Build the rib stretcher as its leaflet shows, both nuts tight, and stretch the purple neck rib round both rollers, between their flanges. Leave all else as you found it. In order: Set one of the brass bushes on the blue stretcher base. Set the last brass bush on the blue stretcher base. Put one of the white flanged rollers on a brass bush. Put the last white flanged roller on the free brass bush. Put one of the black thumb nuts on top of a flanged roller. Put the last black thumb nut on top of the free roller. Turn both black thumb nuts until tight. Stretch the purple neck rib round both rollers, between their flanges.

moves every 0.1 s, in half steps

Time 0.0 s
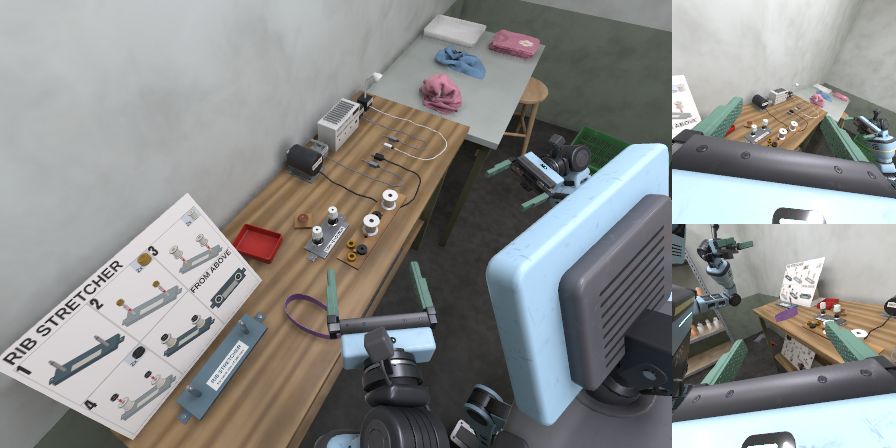C553 R601659398411507455454497589110e678711378 L511611317491507599600497509110e486671230

hold
R500496500e508492499 L500496500
R500484500e521474499 L501484498e502486501
R501470498e527454498 L504468498e504472501
R501456498502500501500e526444499 L503456500e506460499
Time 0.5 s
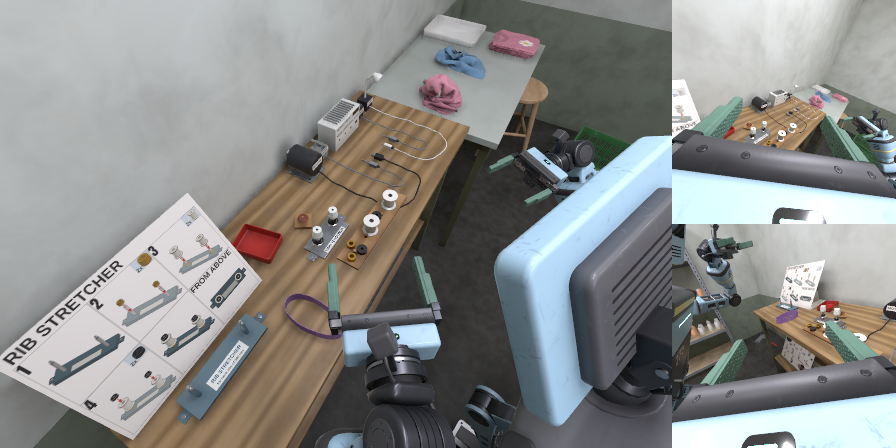C553 R601655398411507455454497589110e682705378 L512607317491506599600497509110e487668230

R500448500e523438503 L500448500502500501500e504452501
R500448500e519440505 L500448500e504452501
R500454500e513448502 L501454498e504456501
R500460500e508456499 L500460500e504460498
R500460500e508454499 L500460500e504460498
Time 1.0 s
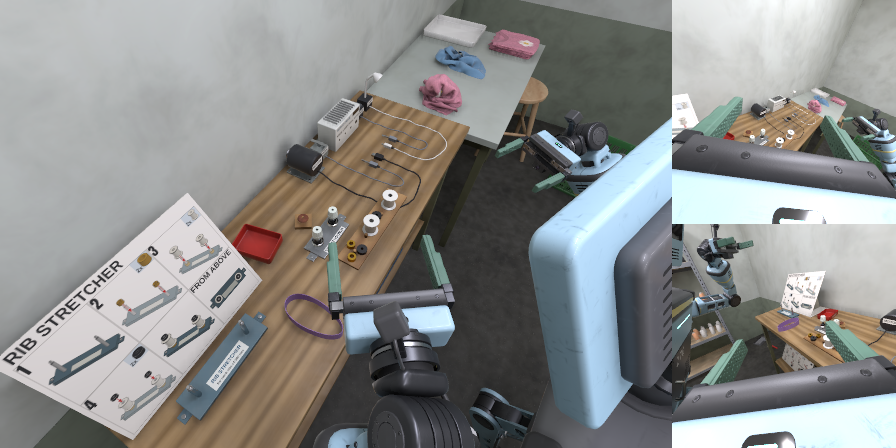C553 R601641398411506454454496589110e686690379 L512593316491506599600498509110e488655230

R500460500e508454499 L500460500e505460496
R500462500e507456498 L500462500e505462496
R500460503e508454499 L500460500e505460496
R499460502e508452499 L499460502e506460495
R500470500e508458493 L497470500e509468492
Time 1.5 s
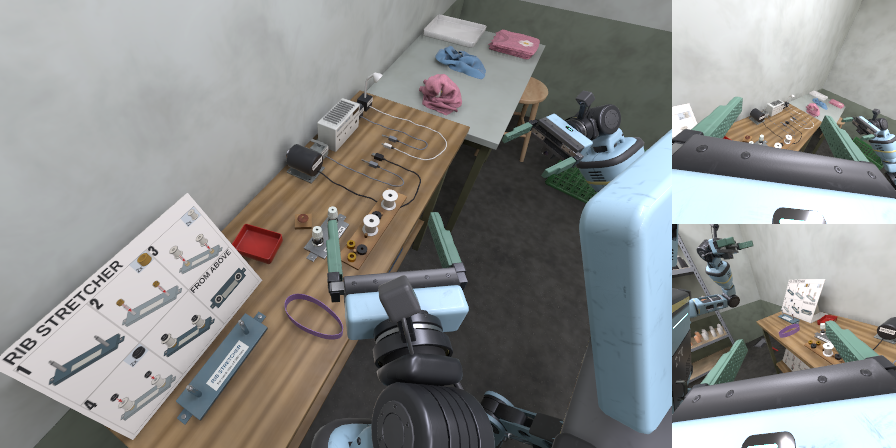C553 R601630398411506454454496589110e688676379 L512581317491506599600498509110e489644229

R500484500498500499500e509468492 L496486502498500499500e507480490
R499498502e506484495 L496500502e504494495
hold
hold
hold
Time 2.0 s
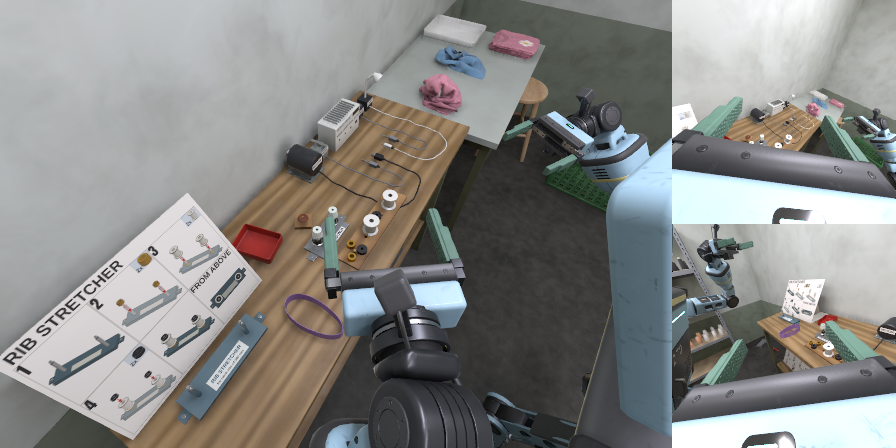C553 R601629398411506454454497589110e690672378 L511581317491507599600497509110e490642228

hold
E501504
E504524
E509552
E513574
E514575
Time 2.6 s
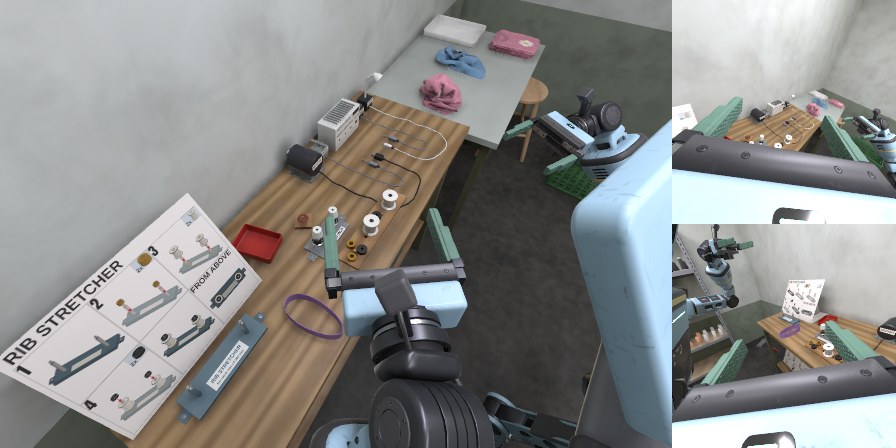C553 R601629398411506454454497589110e690672378 L511581317491506599600497509110e490642228

E510555
hold
hold
hold
hold
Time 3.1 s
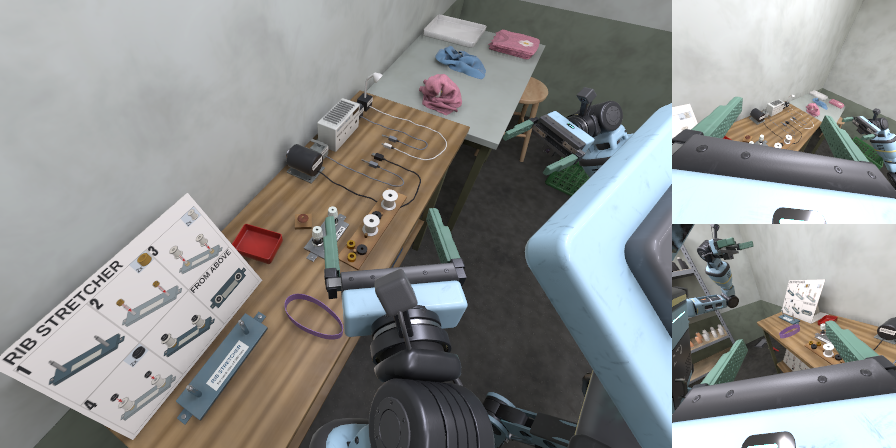C553 R601629398411506454454497589110e690672378 L511581317491506599600497509110e490642228

hold
hold
L510526504493506502494
L519556509488514505485
L526580512481520507500
L534598513477524509490
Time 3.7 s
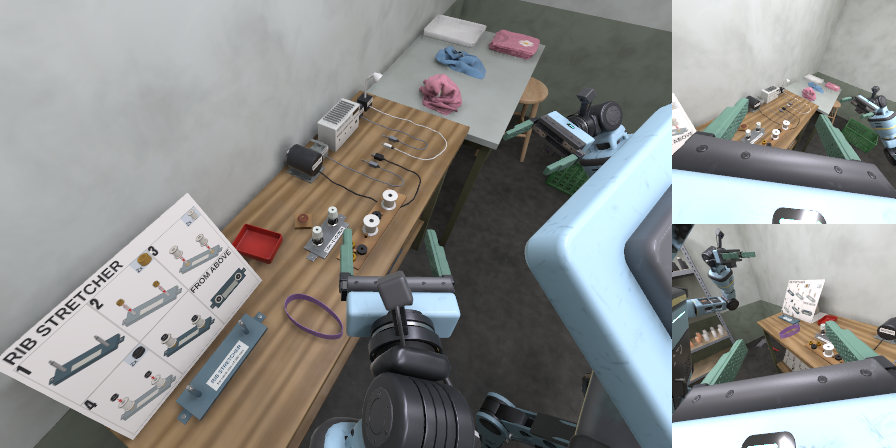C553 R601629398411506454454497589110e690672378 L516595319502518598600502497088e491646226

L538604514475526510500
L538604514477528509490
L536604513477528509500
L535606512474526509491
L536604510474526509500
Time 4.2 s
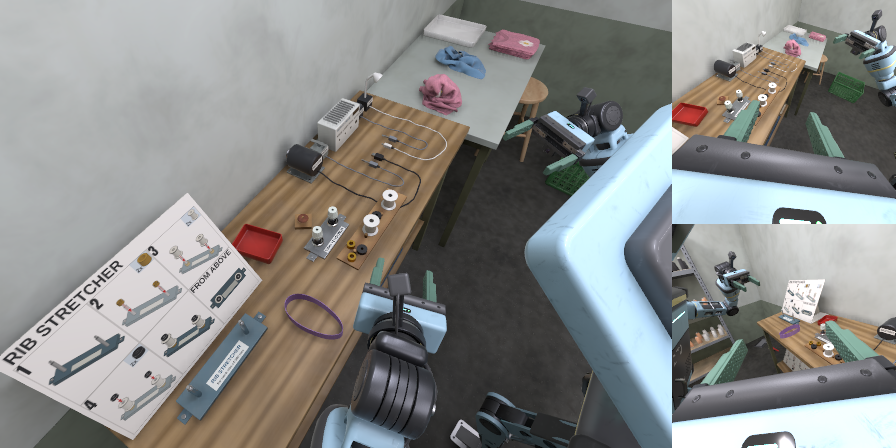C553 R601629398411506454454497589110e690672378 L526624323524541588595507471066e494656224

L536602510475526510490
L533604510475526510500
L533604510475526510491
L535606509474526509500
L533602508475526507491
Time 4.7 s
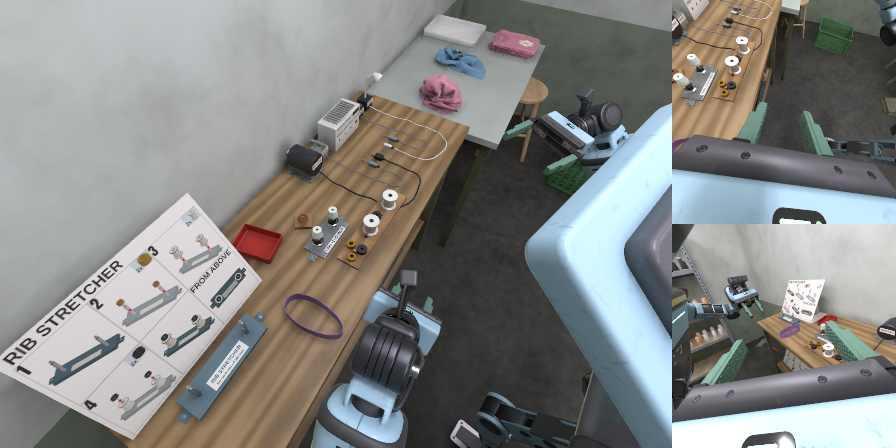C553 R601629398411506454454497589110e690672378 L536653326539563567584505446040e497663227

L530598508477526509500
L530594508478524510495
L523576507482520508500
L516554503488514505500
L507528501493506502500
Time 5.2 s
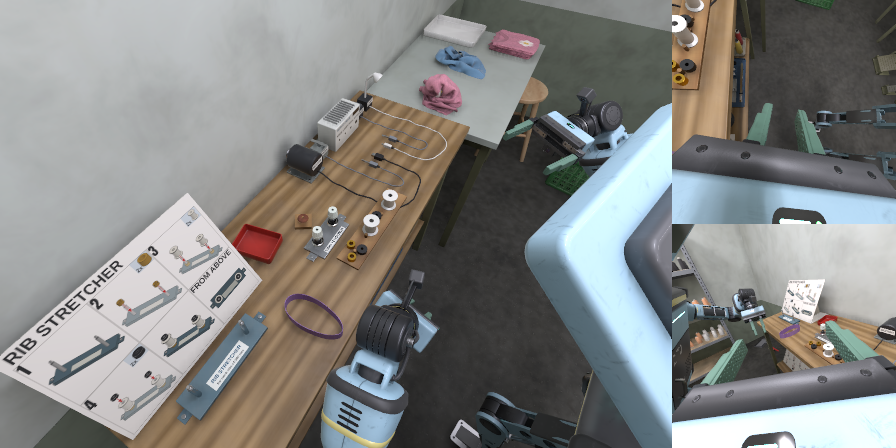C553 R601629398411506454454497589110e690672378 L542674327545575548572500431033e500667234

hold
L500498500
hold
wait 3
R497502500
R493504505503502500500
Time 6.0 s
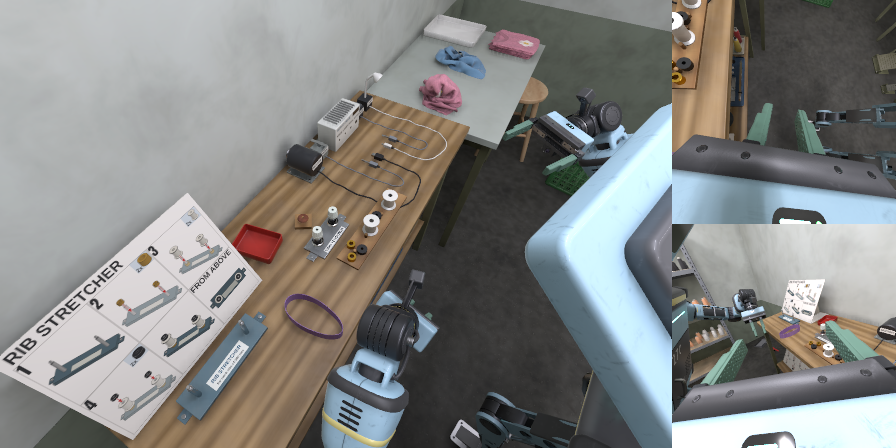C553 R601629398411506455454496589110e690672378 L542674327545575548573500431033e500667234

R489506509503506500500
R485508511503506500500
R481512513506508500500
R477512517507510501500
R473516519508510499500e489506504
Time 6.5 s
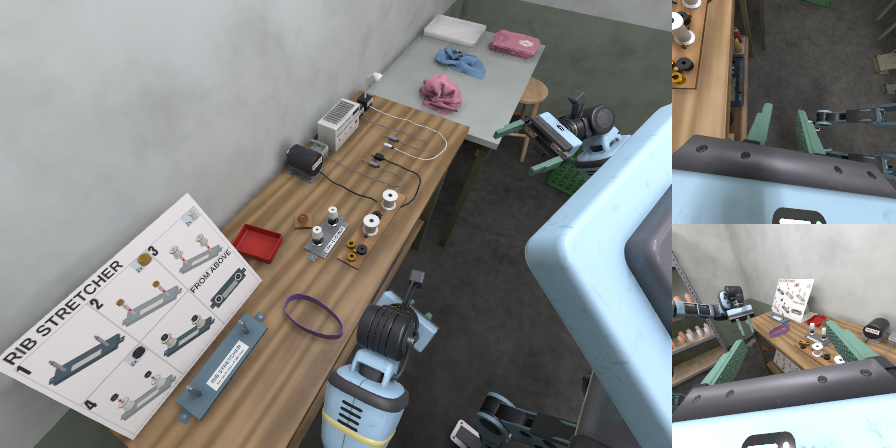C553 R595632402408509462461492592110e689672378 L542674327545575548573500431033e500667234

R470518522508512499500
R468520525511514499500
R465522528514516499500
R462524531516516500500e485508502
R460526531518516500500
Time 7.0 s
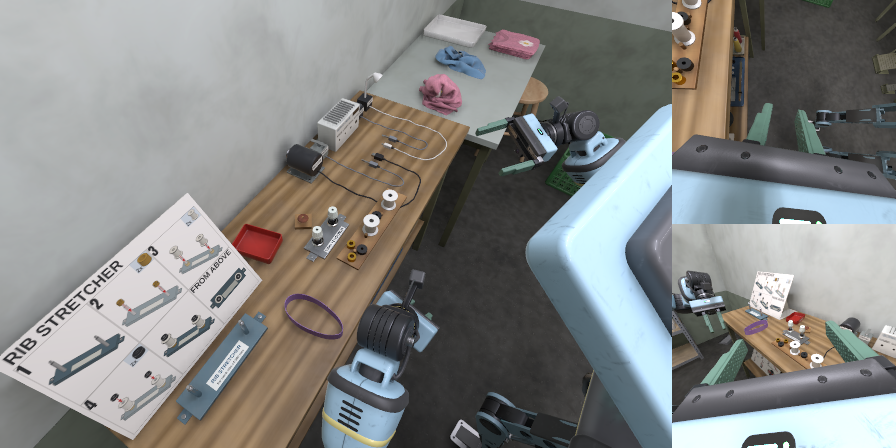C553 R586638409404513476474480594110e686673380 L542674327545575548573500431033e500667234

R458528533521518500500
R457528534523518501500
R456526536526518501500
R454526534528518501500e479508506
R454522534534518500500e478510504
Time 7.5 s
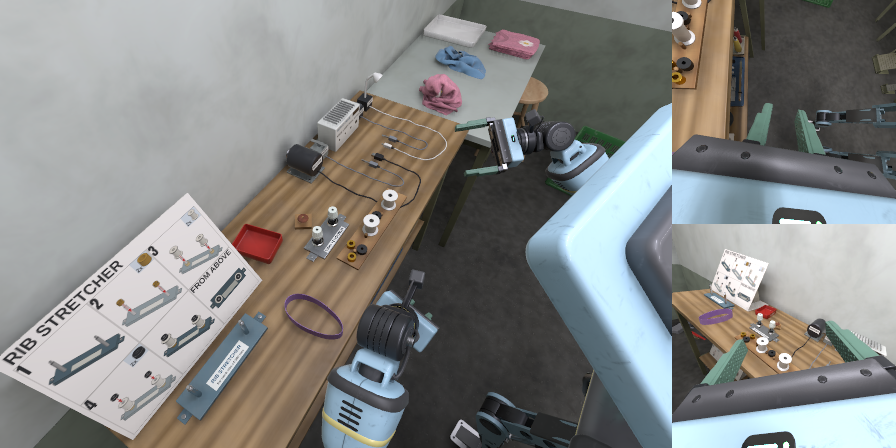C553 R573645419401515496489456589110e681675381 L542674327545575548573500431033e500667234

R454520532537518500500
R454518529538518502500
R453514523543516503500
R452508519546514502500e479504509
R453502515548514502500e481500510
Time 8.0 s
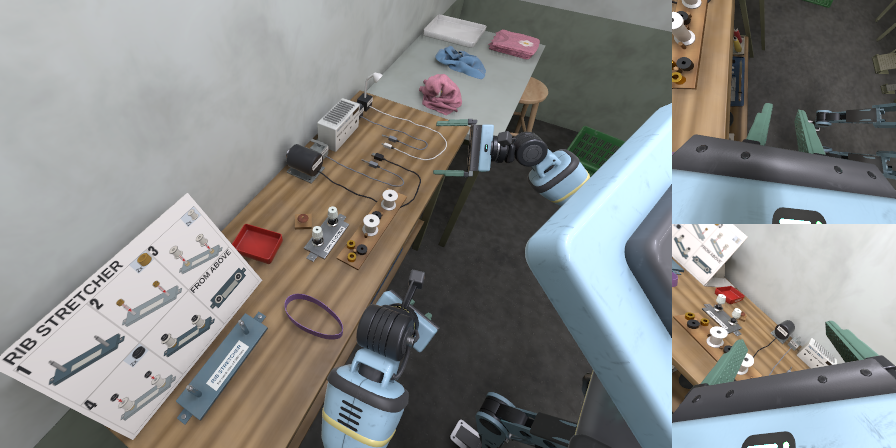C553 R560649425402510516503424565110e675677383 L542674327545575548573500431033e500667234

R454496510551514505500e478502507
R456486504553512506500e476504506
R460480503554512508500e475504505
R465472501556512509500e475504505
R469462497557510510500e475504505
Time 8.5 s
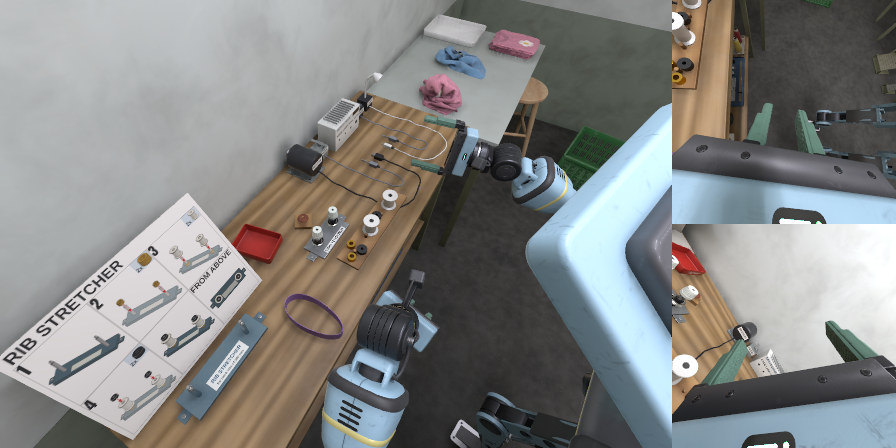C553 R549643426405491528515403517110e668677385 L542674327545575548573500431033e500667234

R473456492557510510500e472506505
R473450485559512511500e470506503
R476450476558510513500e470506503
R476446466560508513500e470504503
R474450456563506513500
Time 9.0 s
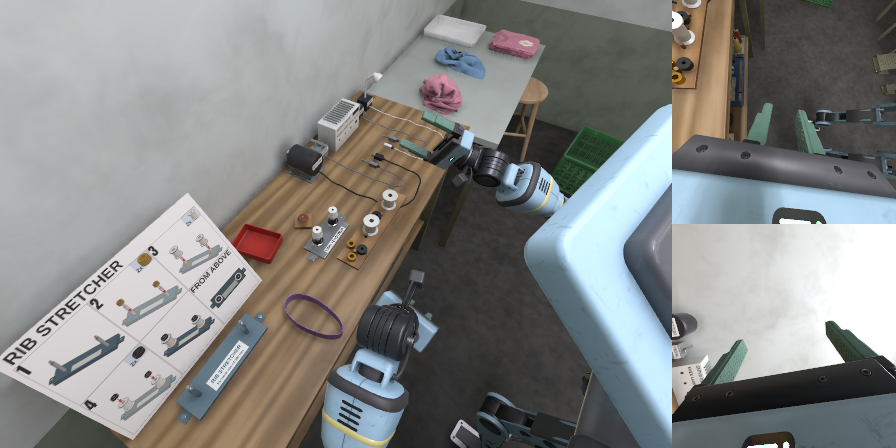C553 R541629419410463524525412460110e660679386 L542674327545575548573500431033e500667234

R473452445563504513500
R473460434565502511500
R472464423567500511500e468498504
R473472415567500511500e466500502
R471482403570498511500e466498502
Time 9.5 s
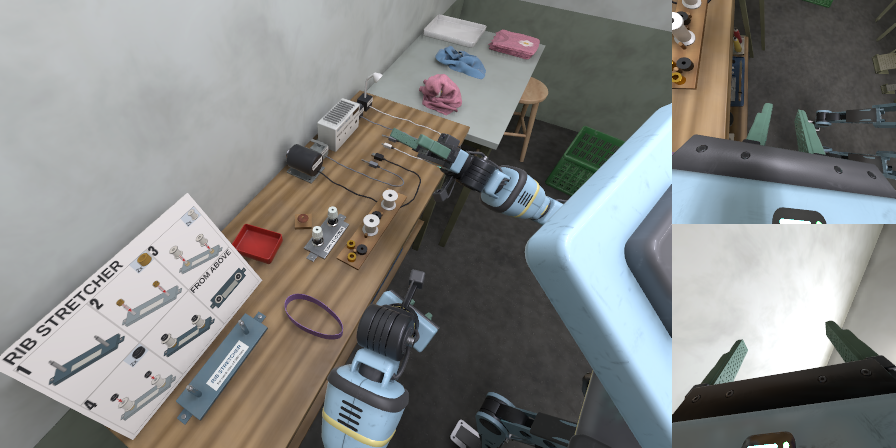C553 R534619398416446495532457416110e651679387 L542674327545575548573500431033e500667234

R470494400572496509500e466494502
R473504400570494508500e468492504
R473516397570492508500e466494505
R473528400570492505500e466492505
R474538405571492504500e468490504
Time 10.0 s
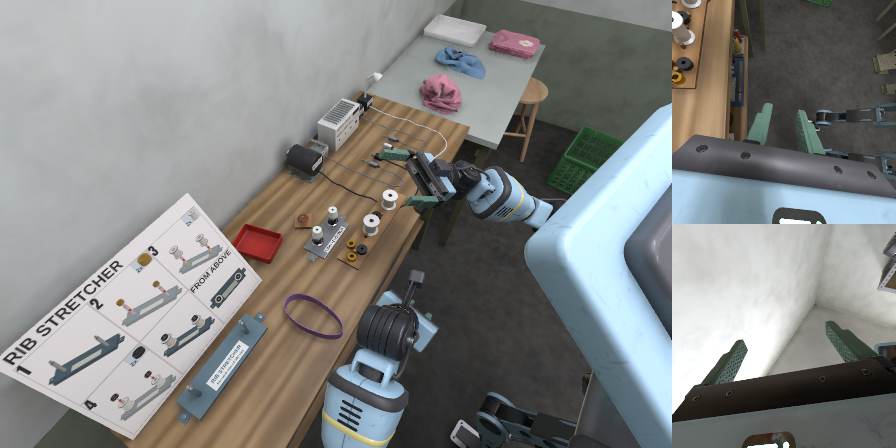C553 R526623370421456456539521410110e641677388 L542674327545575548573500431033e500667234

R475548410570490502500e468488504
R476560415568490501500e468488504
R476568427571490501500e468488504
R479574436569490499500e469486502
R479576448568490498500e469486502
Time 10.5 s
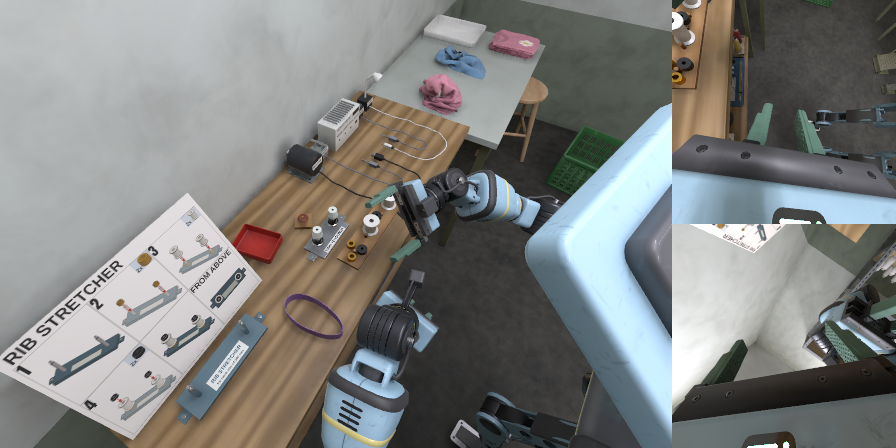C553 R520641349428494431545572447110e632675388 L542674327545575548573500431033e500667234

R480578462566492497500e470484503
R483582474565492495500e472484502
R483580486566492494500e472484502
R486576498563494494500e473484500
R485570508562494493500e473484500
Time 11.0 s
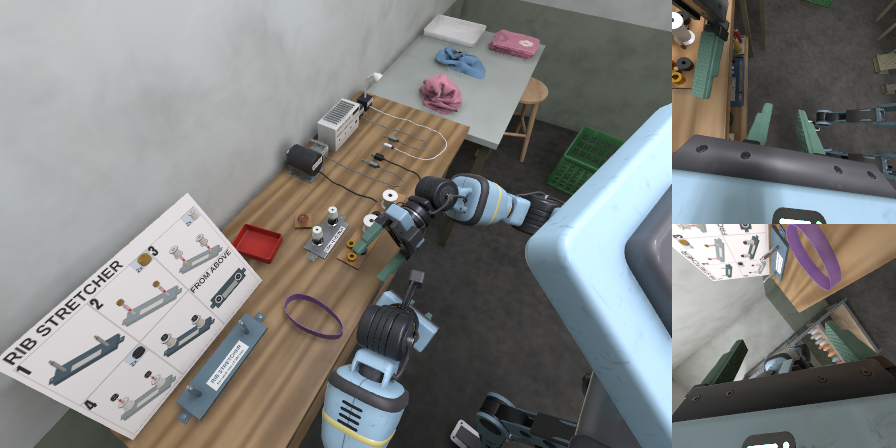C553 R515663344433539437549587501110e624671388 L542674327545575548573500431033e500667234

R487564518560496492500e473484500
R488560526558498492500e476486500
R490550533555498492500e477484499
R491542540553500491500e477484499
R490534545552502492500e477484499
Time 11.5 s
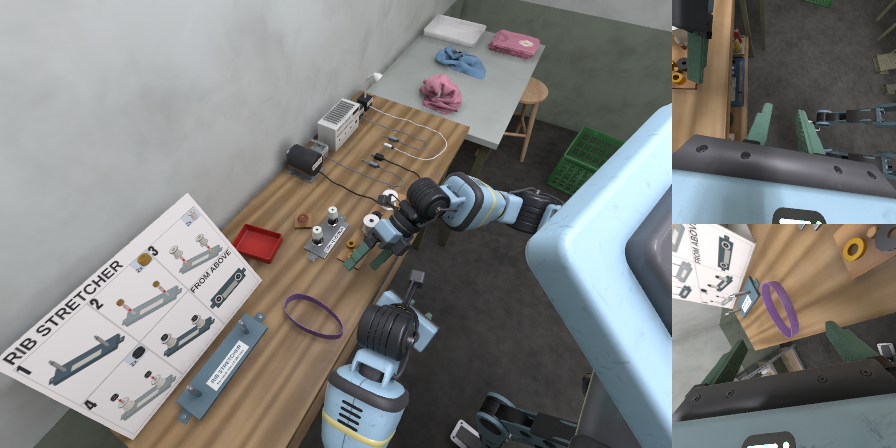C553 R512678353438571466555570546110e617666388 L542674327545575548573500431033e500667234

R492528546549502492500e480486499
R492518549546502493500e480484499
R495514549545504491500e480484499
R496506547542504491500e483486498
R496500547539504494500e484488497
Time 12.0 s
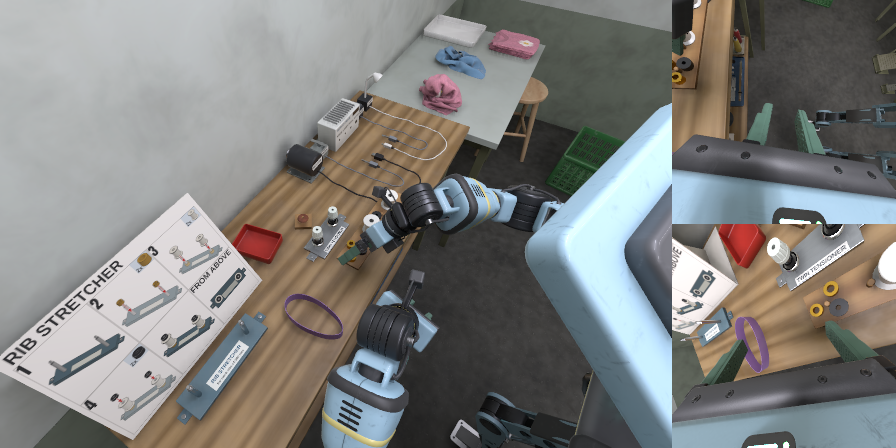C553 R510681366443582501560541569110e612662388 L542674327545575548573500431033e500667234

R499496544536506495500e486488498
R499492541534506495500e486488498
R498488538531506495500e486488498
R500486534527506497500e489490498
R501486530524506497500e491492498
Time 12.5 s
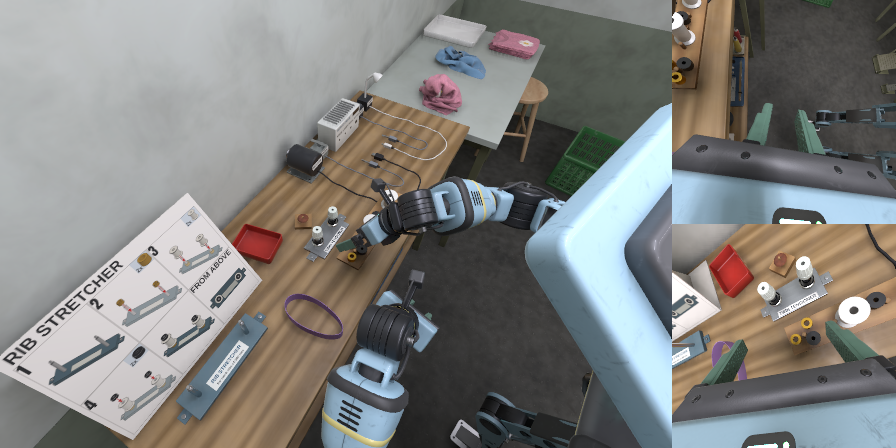C553 R510679377447580528566517574110e608659387 L542674327545575548573500431033e500667234

R502486528524506497500e491492498
R500486524521506497500e491492498
R500486521517504499500e493492499
R501488517514504499500e494494500
R502490513511504499500e496496499
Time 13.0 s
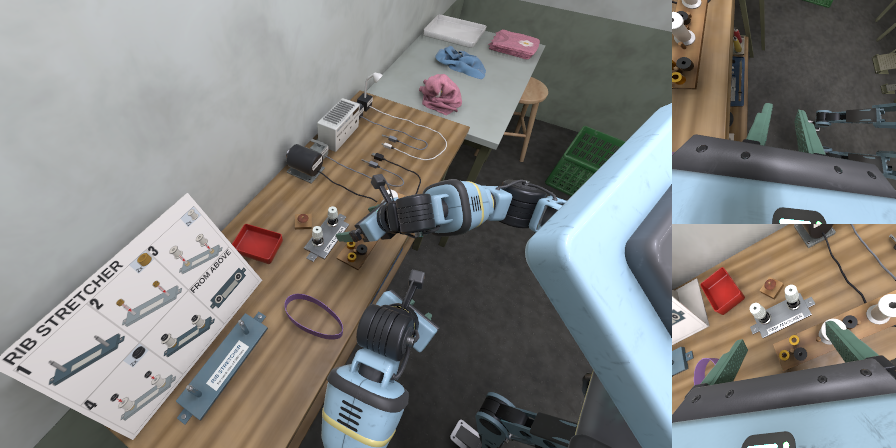C553 R510675383450575544569503572110e606657387 L542674327545575548573500431033e500667234

R501492508508502499500e496498499
R500494506506502500500
R502498504
R500498503501500498500
R500500500
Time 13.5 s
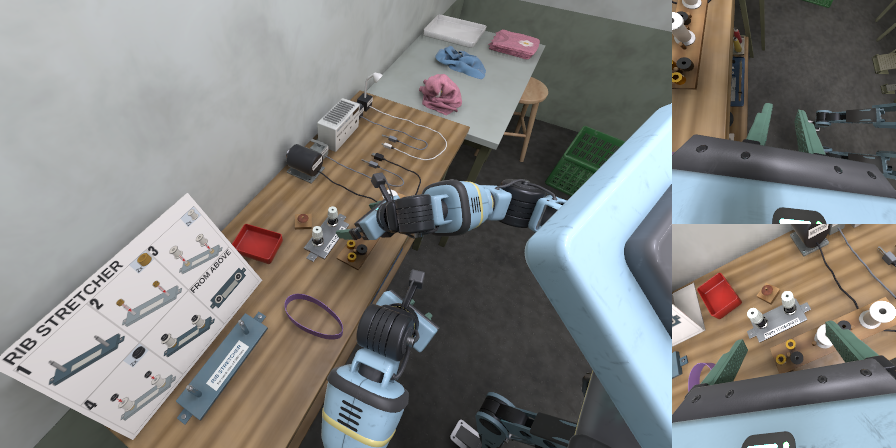C553 R510674384452573548570500571110e605656387 L542674327545575548573500431033e500667234

R498500499500500500500
hold
R500504500500500500477
R503524497e508496507
R504548495500500500460e515502507
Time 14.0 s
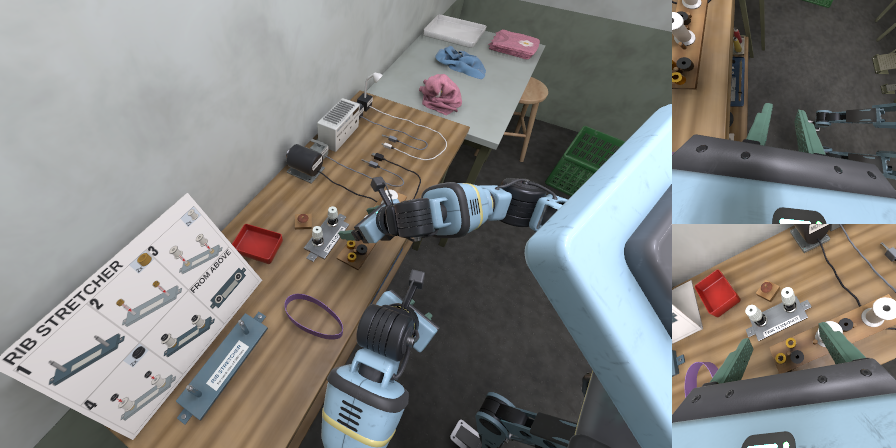C553 R510678384452573548570500571086e606656387 L542674327545575548573500431033e500667234

R507568495502500501460e516522500
R508580494500500500460
R505570494500500500469
R504548495
R501528496
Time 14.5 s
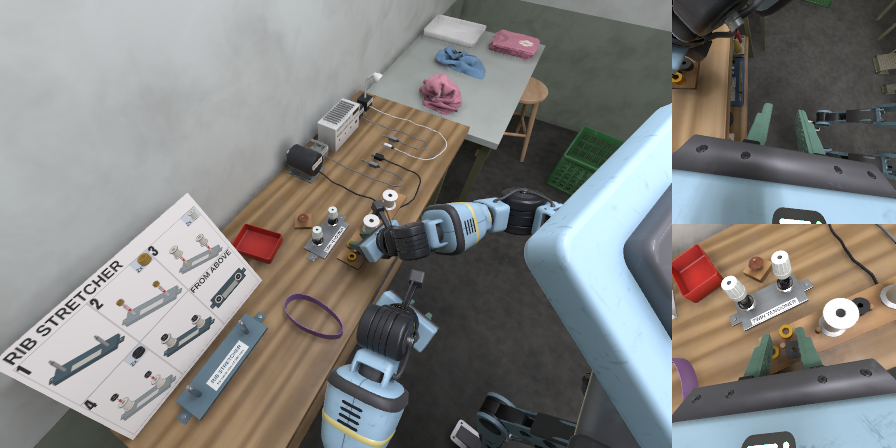C553 R512695382451573548570500571033e610663386 L542674327545575548573500431033e500667234

R501508498
hold
hold
R492514506
R485530514
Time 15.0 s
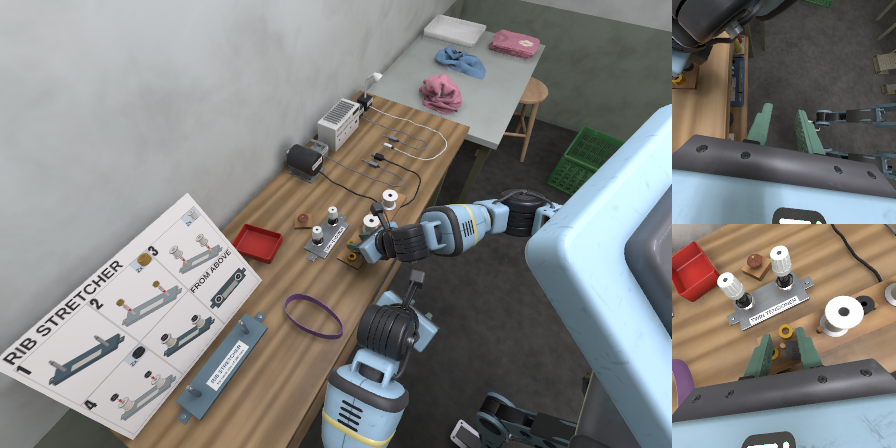C553 R511697383451573548570500571033e610664386 L542674327545575548573500431033e500667234

R487532515
R488526514
R490522512
R492520509
R496512505
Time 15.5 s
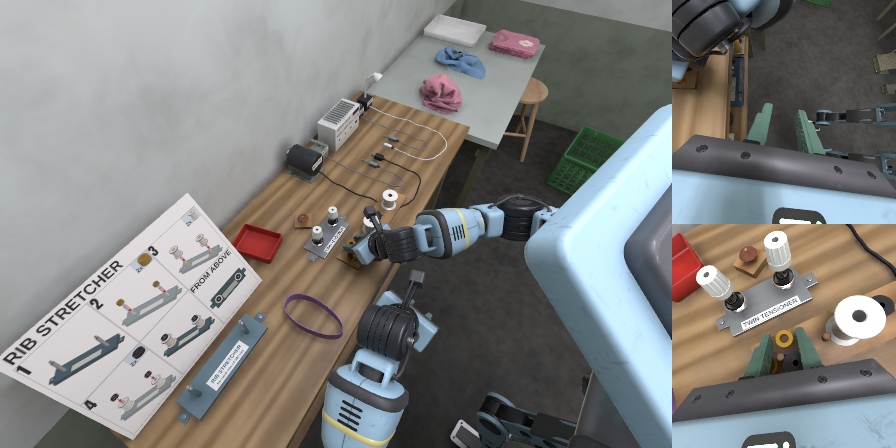C553 R508704386451573548570500571033e609666384 L542674327545575548573500431033e500667234

hold
hold
R500500500500500500485
R499500502e499490504
Re499486507
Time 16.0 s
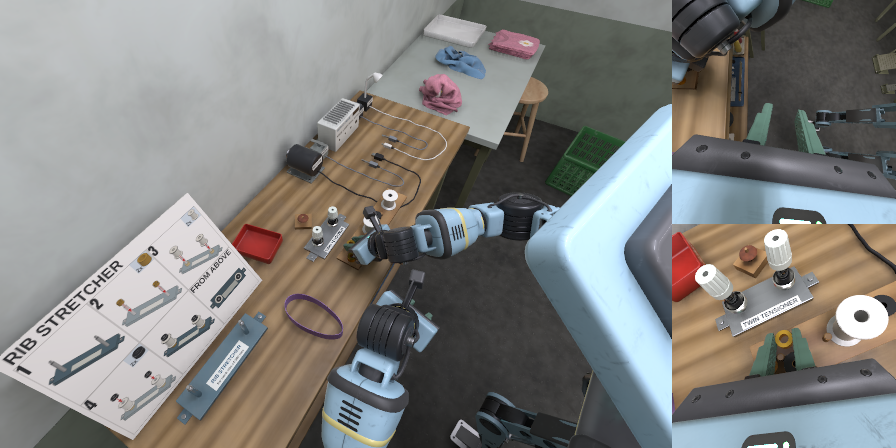C553 R508704386451573548570500571023e608665384 L542674327545575548573500431033e500667234

hold
R500500500500500500494
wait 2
R500472500
R503446500500498500500
R512440505500488500500
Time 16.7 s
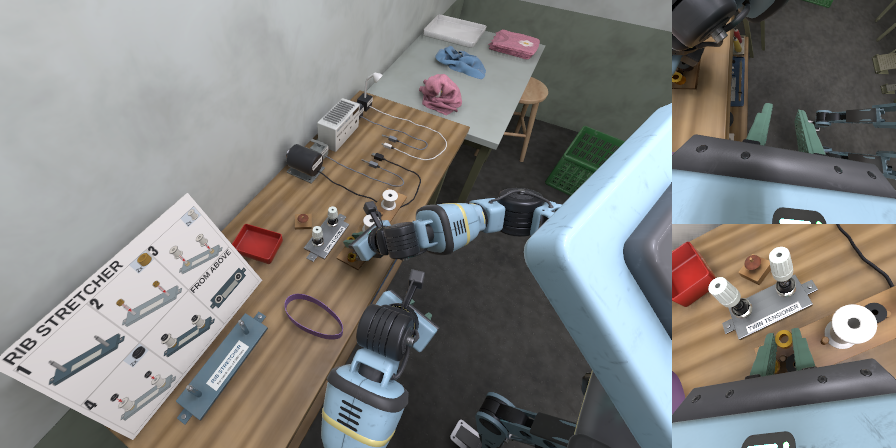C553 R508698386451573548569500572022e608662386 L542674327545575548573500431033e500667234

R522450511500478500500 L502500504
R528456516499470502500 L513504527
R532464518498466499500 L525506554499500502500
R535468517498464499500 L537508577
R535468517500464500500 L543508591
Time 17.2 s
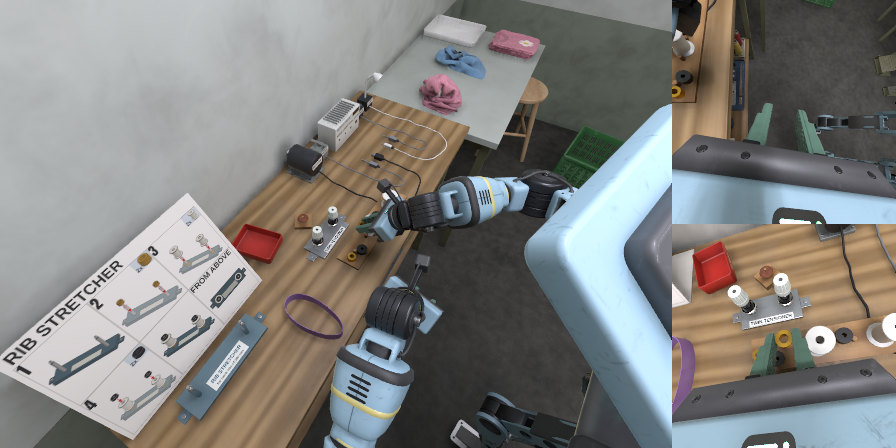C553 R516687390440573532547500588022e623656395 L547675338545576547572500431033e503667245

R537466519500464500500 L546510596
R537466519500464500500 L545510592
R535468517499464502500e560466520 L535506576502500501500
R534470516499466502500 L523504552
R528476511500472500500 L512502526
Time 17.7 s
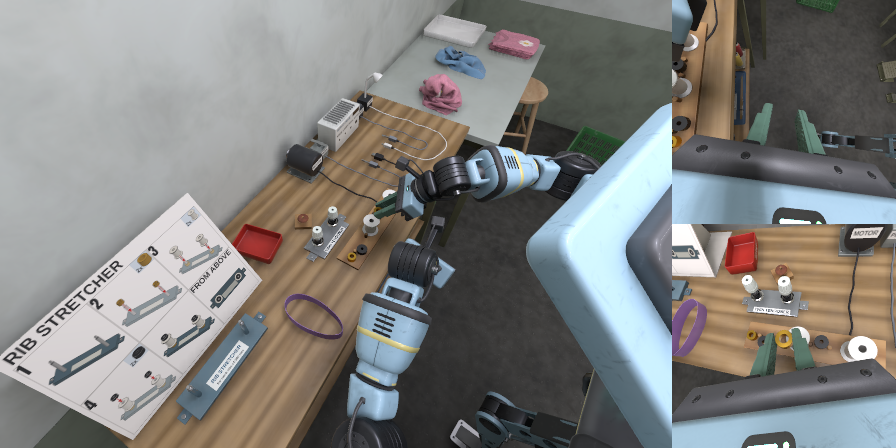C553 R525678395432573512518500598022e639648401 L557677359545576547572500431033e512664265

R520484507500480500500
R509490505500490500500
hold
L500500500
hold
B501500501
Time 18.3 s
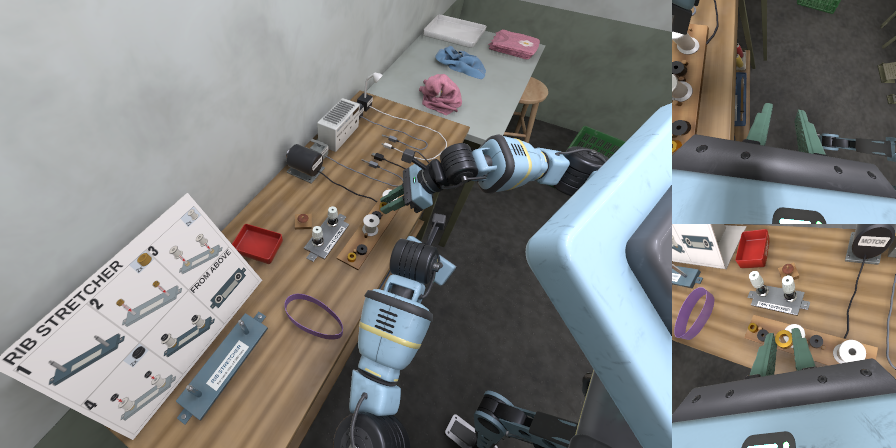C553 R528675397432573503505500600022e642646402 L558677361545576547572500431033e513664266

B508498507
B521494519
B535490532
B547488541
B554487547
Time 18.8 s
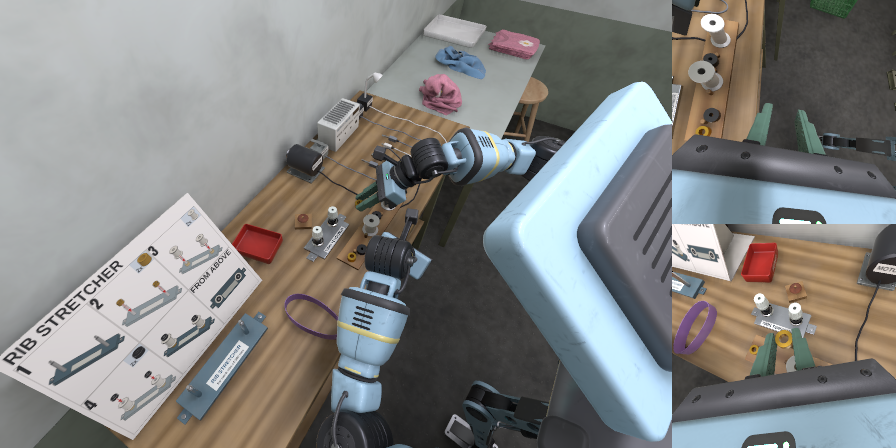C553 R508675399431573497496500600022e621646415 L541677366540576551578501438033e504664267

B554487548
B550487545
B541489537
B529492526
B514497513
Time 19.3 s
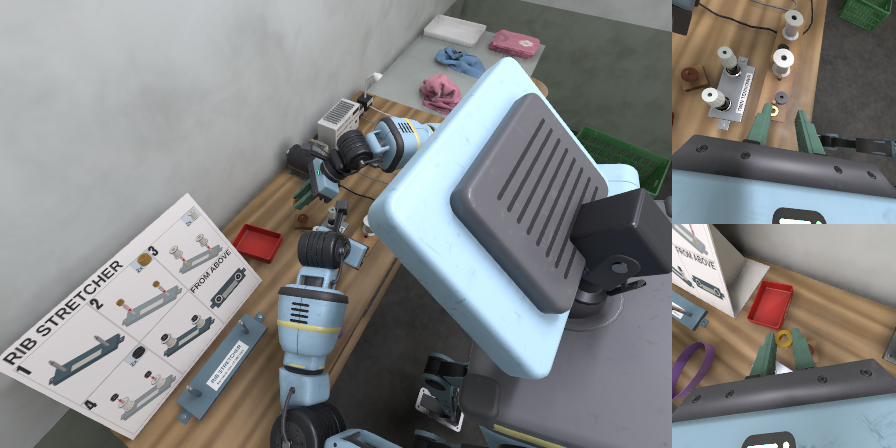C553 R470676400433573487481501598022e580646432 L507678372532576557587500450033e487664269

hold
hold
hold
R499502503
hold
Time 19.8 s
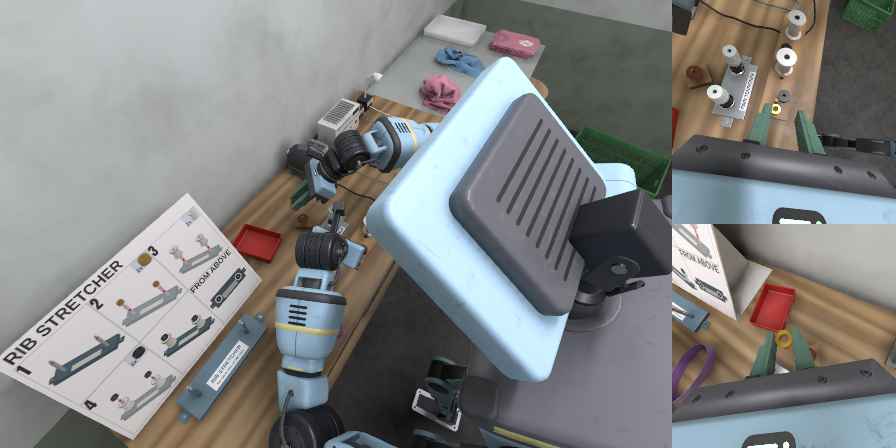C553 R470675399433573486480500598022e579646432 L507677371532576557587500451033e487664268

hold
hold
hold
hold
L498520504
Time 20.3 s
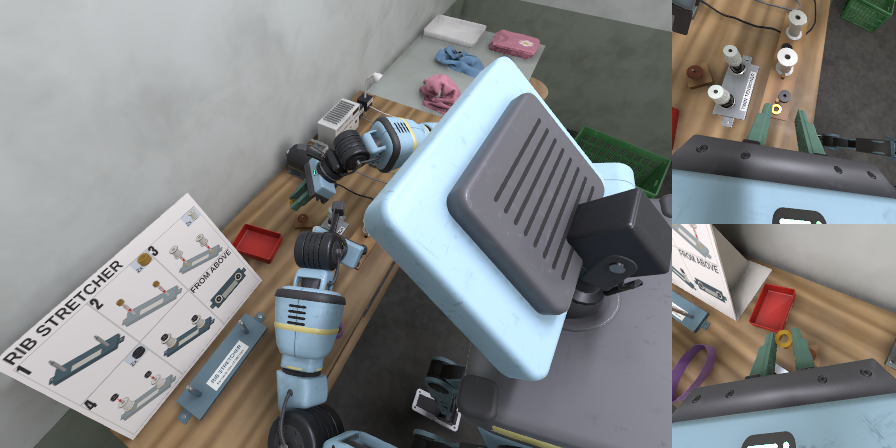C553 R470675399433573486480500598022e579646432 L507677371532576557587500451033e487664268

L498538508
L499554513
L497558514
L498550511
L498536508
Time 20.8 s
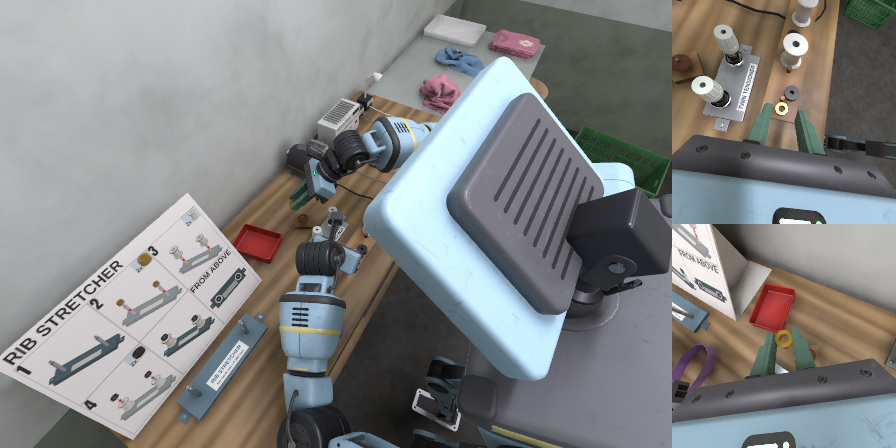C553 R470675399433573486480500598022e579646432 L506690374532576557587500451033e490669269

L499520503
L500506500
hold
hold
L504516509
